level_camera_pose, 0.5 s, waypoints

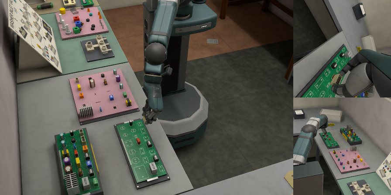R -4 815 791, -40 92 -1, 31 12 -94, 12, tips 15 27 124, 15 64 126, 7 45 63. Base. Camera 909, 0 67 74, 100 0 0
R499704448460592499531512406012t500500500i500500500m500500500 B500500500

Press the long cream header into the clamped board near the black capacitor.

R497716449460591498532512406000t501512497i502488497
